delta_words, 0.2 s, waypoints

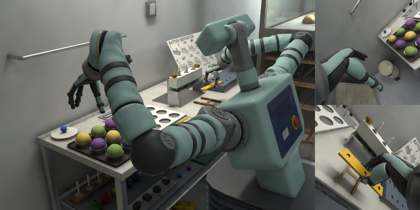R 251 491 1500, 0 100 0, -79 0 61, 21, tips 13 22 104, 20 56 105, 5 55 105. L -202 319 815, 0 100 0, 85 0 -53, 81, tips 13 10 103, 18 -89 104, 3 -90 105. Base. Camera 592, -1 37 93, 100 4 0

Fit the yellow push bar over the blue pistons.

R left 24 up 39 away 18 close 15t501515496i499494498m499491497 L right 0 B500500500
